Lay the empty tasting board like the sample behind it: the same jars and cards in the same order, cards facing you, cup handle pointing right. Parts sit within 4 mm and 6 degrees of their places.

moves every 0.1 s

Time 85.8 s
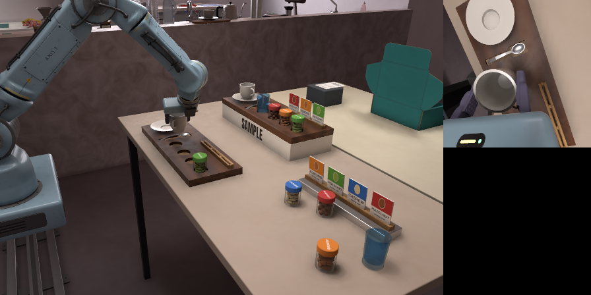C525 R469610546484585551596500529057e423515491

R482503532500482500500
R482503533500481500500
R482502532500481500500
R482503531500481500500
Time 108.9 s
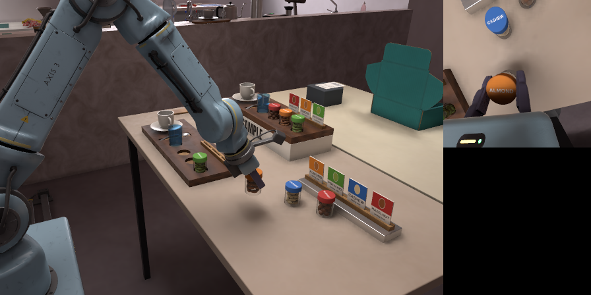C525 R520613447548586517534500406040e446508423

R471491545500493500500
R472491545500493500500
R472491544500493500500
R471491544500494500500
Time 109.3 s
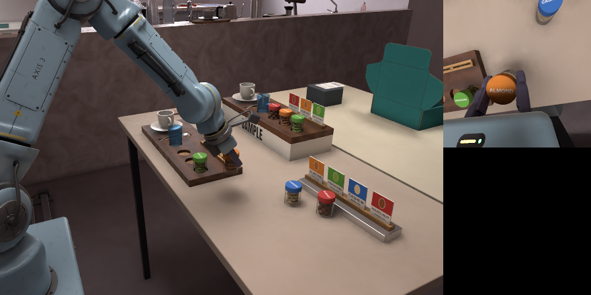C525 R508609466546586522544500410040e430509436

R471491545500494500500
R471492545500493500500e470506517
R472494545500493500500
R472497544500493500500
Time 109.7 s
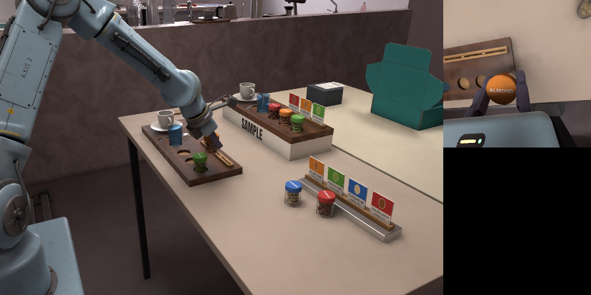C525 R495606486543586526552500415040e416512444

R471501545500493500500
R472508543501493500500
R475515539501494500500
R482521528500496500500
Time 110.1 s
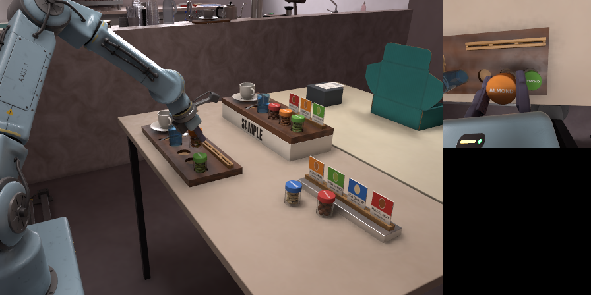C525 R483610504540586531560500420040e407518452

R489522516500497500500
R496514507
hold
hold
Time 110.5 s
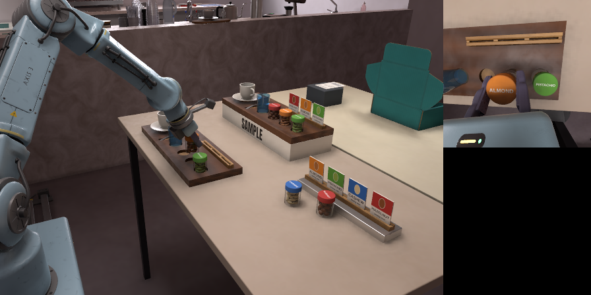C525 R481615507540586531562500421040e407522455

hold
hold
hold
R499509499
R499517498
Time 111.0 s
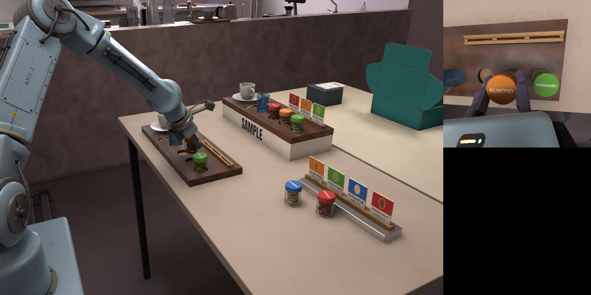C525 R481618506540586531562500421040e408522455

R500518498
R500513499
R499511500
R499509500
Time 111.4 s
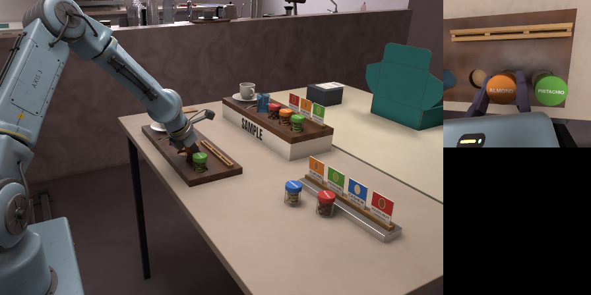C525 R481624506540586531562500421040e412524456

R500505500
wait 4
R500500500500500500510
R500500500500500500509
hold
hold
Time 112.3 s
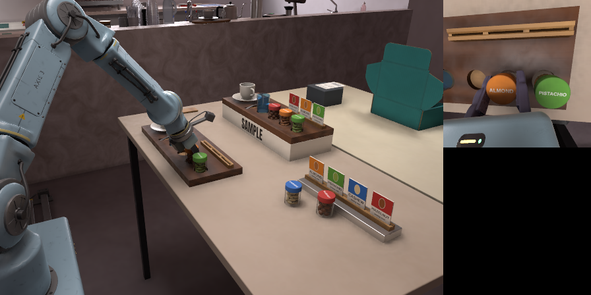C525 R481625506540586531562500421040e413524457

hold
hold
hold
hold
R501500499
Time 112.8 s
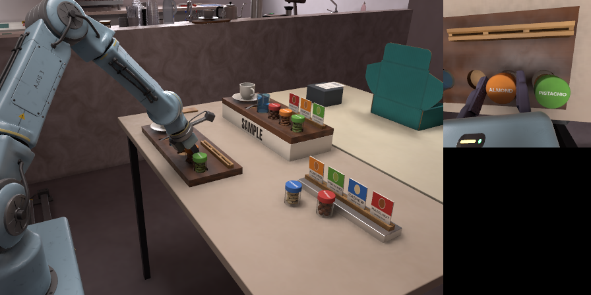C525 R481625506540586531562500421049e413524457

R502499498
R502491498
R500479499
R502468497
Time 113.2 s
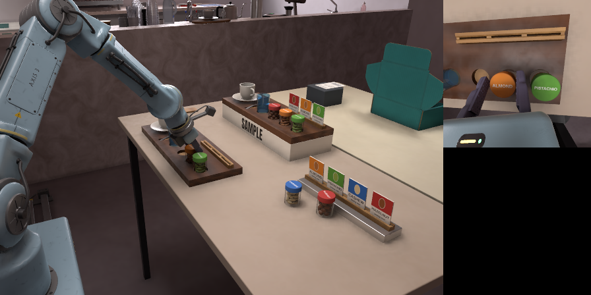C525 R482618505540586532562500421049e411522455

R509463492
R520470484
R532487474
R540500467
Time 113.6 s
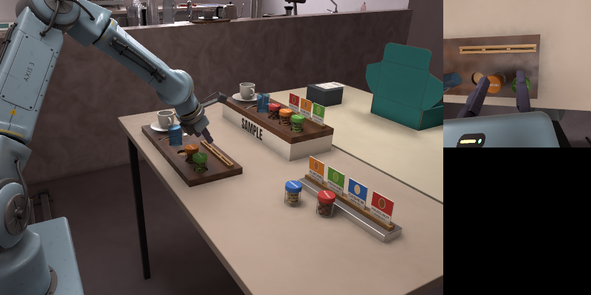C525 R492609497540586531562500421049e413517450

R541503464501499499500
R540503464
R541502465e545494475
R541503466500500500505
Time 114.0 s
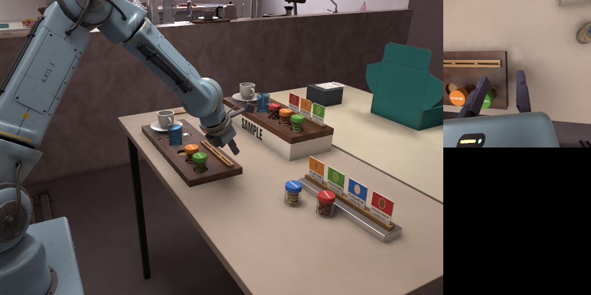C525 R510610481541585532562500422049e433513439

R541503465
R540503465
R540503465500499500500
R541503465
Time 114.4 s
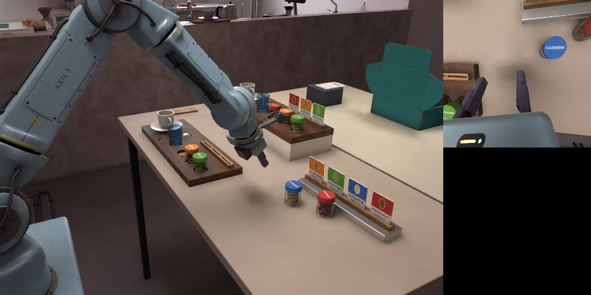C525 R528611466541585533563500422054e448514430

R541503465501499500500
R541503466
R541502465
R540503466500500499500
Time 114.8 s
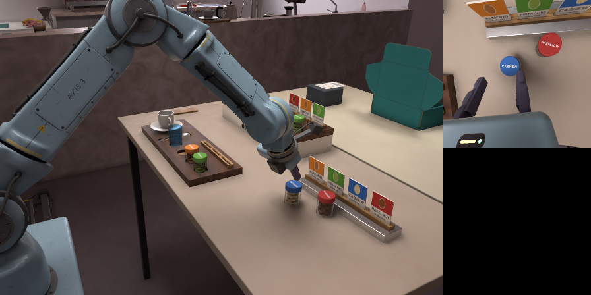C525 R546613451541585534563500423054e462518422

R541503465
R537503469
R529502475
R518501484501500500500
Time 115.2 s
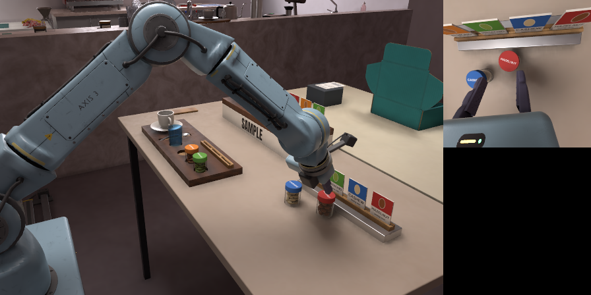C525 R560614439541585534563500423054e472524416

R508500493
hold
hold
hold
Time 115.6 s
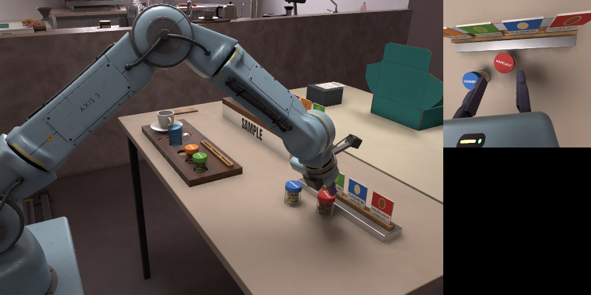C525 R562614437541585534564501423054e474525414

R504509504
R509519509
R512526511
R511524510500499499500
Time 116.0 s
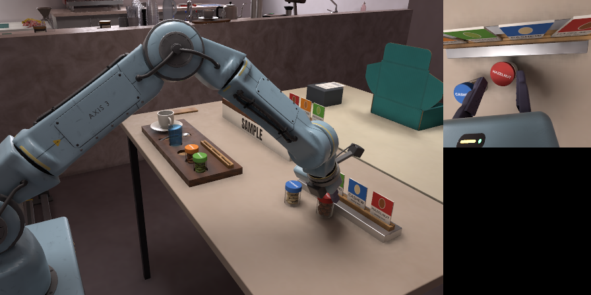C525 R565622441541585534564501423054e477531416

R510521508
R508517507500500500481
R503509505
R500503503
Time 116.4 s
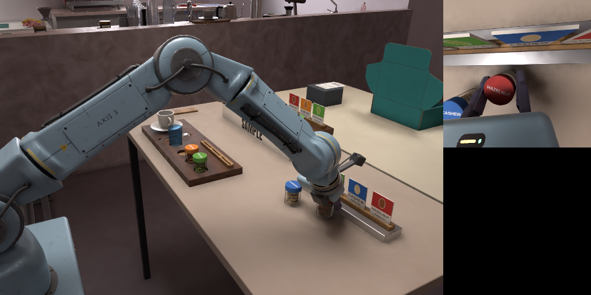C525 R568628444541585534564500423041e481538418

R499500501
hold
hold
R500500501500500500493
R500498501
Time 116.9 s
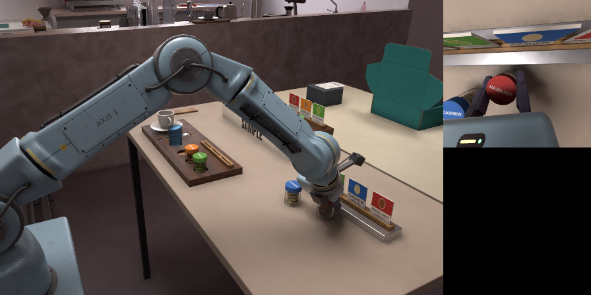C525 R568628444541585534564500423040e481538418

R499485501
R496471503500500500504
R485463512500499500500
R474463522500497500500
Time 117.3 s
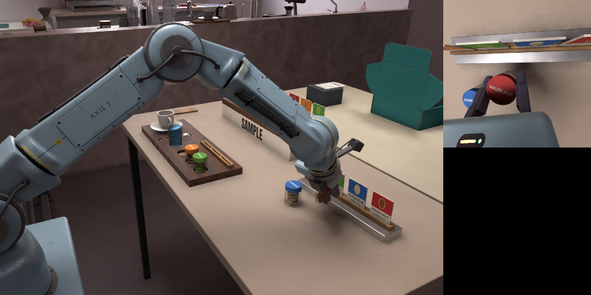C525 R565617446541584535565500424040e476531420

R465473529500497500500
R460486534500496500500
R458495536500496500500
R456497537500496500500
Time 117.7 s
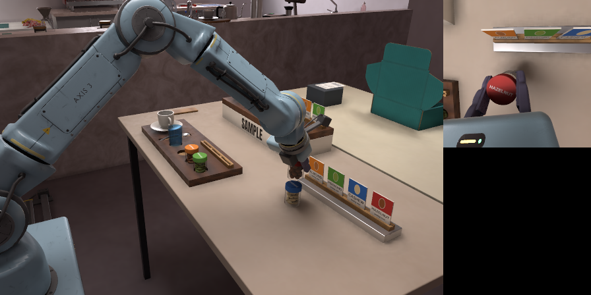C525 R548610460539584537569500427040e463521425

R456497537500496500500
R457498536499496500500
R457498536500496500500
R456498537500496500500
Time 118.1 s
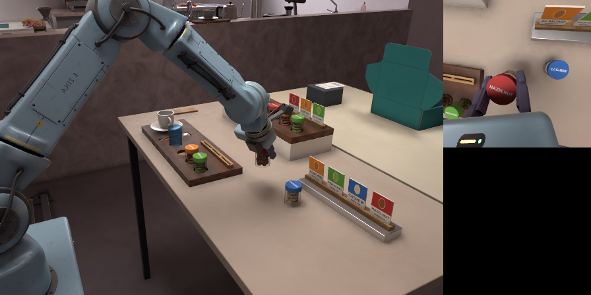C525 R529609476537584539573500432040e451516431

R457498536500496501500
R457498536500496501500
R457498536500496500500
R457498537500496500500
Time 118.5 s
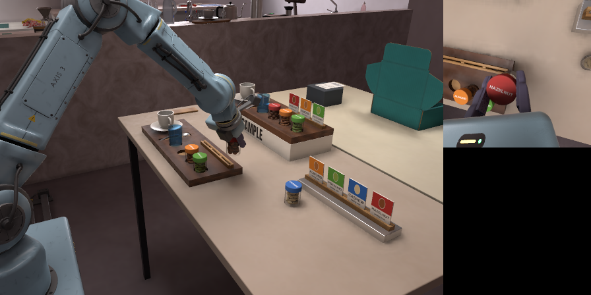C525 R512608490534584541576500436040e438514438

R457498537500496500500
R456499537500496500500
R456500537500496500500
R456501537500495500500
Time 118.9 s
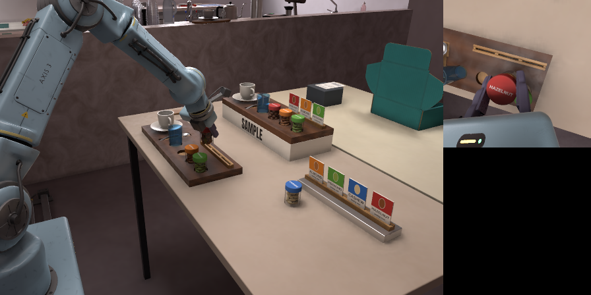C525 R491607508532584543581500441040e424515446

R457503536500496500500
R462508532500497500500
R474517522500497500500e491511512
R488523511e505510507
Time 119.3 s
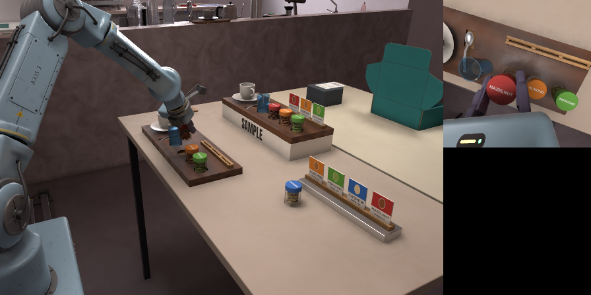C525 R475611522529585545584500445040e414520453

R497516503e507506503
Re503501501
hold
hold
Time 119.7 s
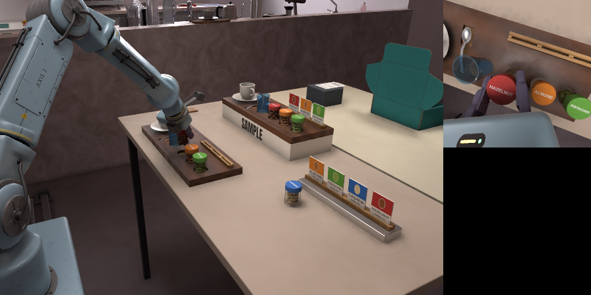C525 R474615523529584545584500446040e416521454

R501509500
R501517500
R501518500
R500512500
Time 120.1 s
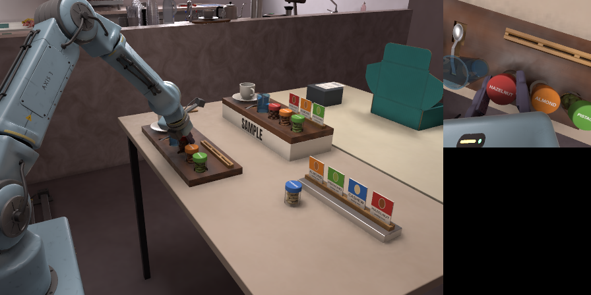C525 R474620523529585545584500446040e420523455

R499510500
R500510500
hold
R500501500
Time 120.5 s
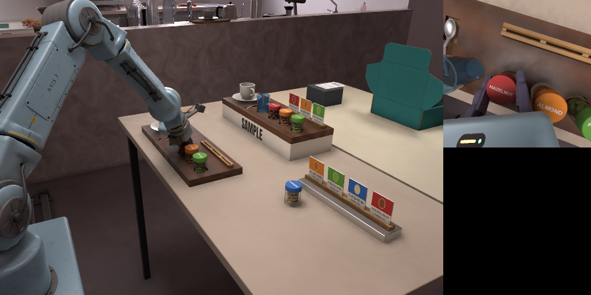C525 R474625523529584545584500446040e422525455

hold
hold
R500500500500500500510
R500500500500500500509
hold
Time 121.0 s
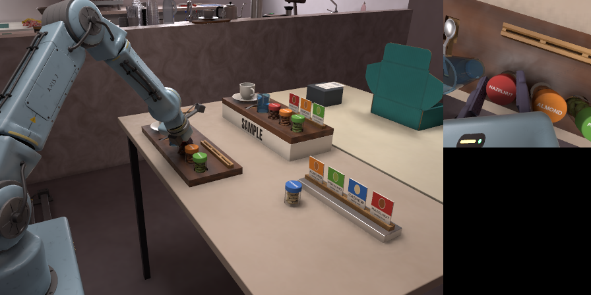C525 R474625523529584545584500446049e422525455

hold
R501500500
R502499499
R502492499
R501479499
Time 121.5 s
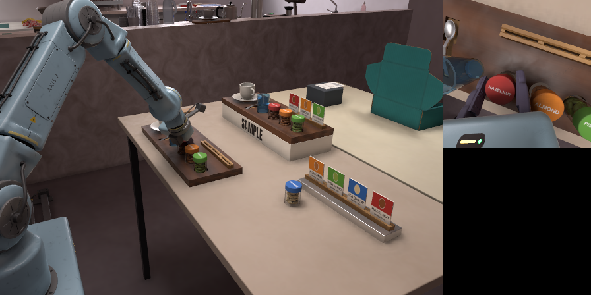C525 R475623522529585545584500446049e422524455

R505469496
R513465491500502500500
R525472482500504500500
R535486474500505500500
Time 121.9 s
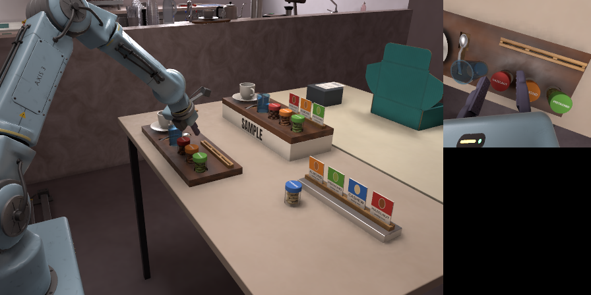C525 R479611519530584545583500444049e418518451

R543497469499506500500
R544499468499506500500
R543498468500506501500
R544498467500506501500
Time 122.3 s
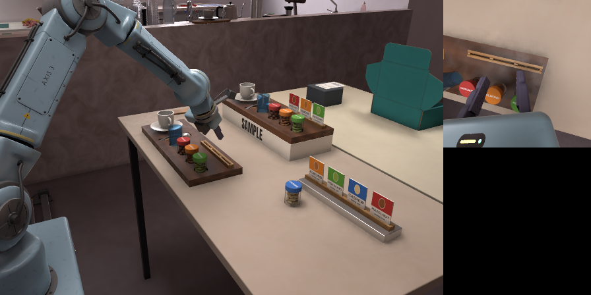C525 R499609504533585541577500436049e429517446

R545498467499506500510
R544498467499506500500
R544498467500507500500e527503488
R544499467500507500500
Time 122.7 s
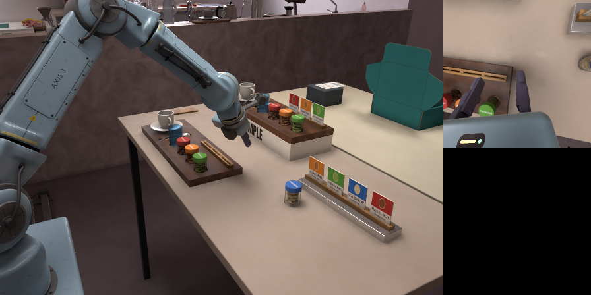C525 R519608490537585537571500429059e440518442

R544499468500506501500
R544499468500506501500
R544498467500506500500
R543498468499506500500
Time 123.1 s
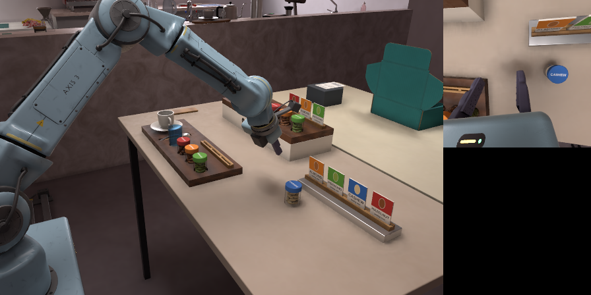C525 R536607478539586534565501424059e451522437

R544498467499506500500
R544498467500506500500
R543498467500506500500
R544499468500506500500
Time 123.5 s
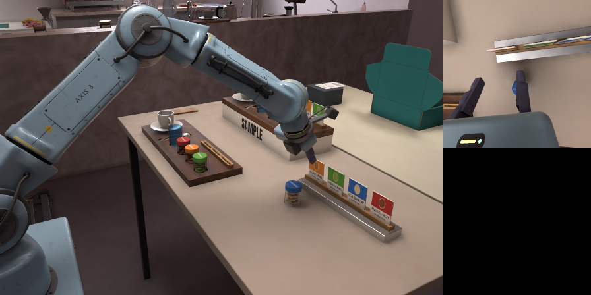C525 R557606461542586529556500417059e463529434

R539499472500506500500
R531498477500505500500
R519498486
R509500493
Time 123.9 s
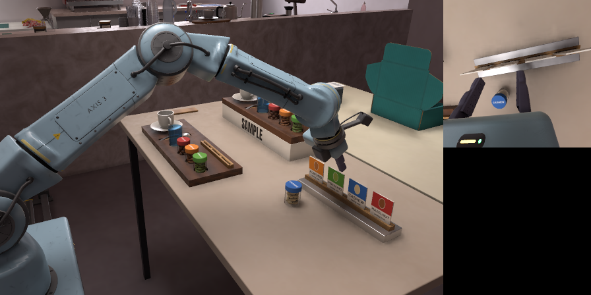C525 R571606451543586526551500414059e472535430

hold
hold
R504510505
R509520509
